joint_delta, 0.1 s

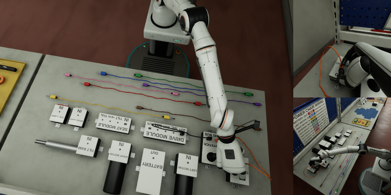R joints -25 63 47 23 24 4, 864 477 917, 3 56 -83, 100 5 7, 2, tips 24 48 155, 26 79 156, 9 64 89, -15 62 79, -31 59 72. Torso joints 505. Base. Camera 968 47 1790, -37 -6 -93, -18 98 1

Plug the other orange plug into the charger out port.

R499510499509493493498t502519492i503484491m500500500r501500500l501499500 B500500500
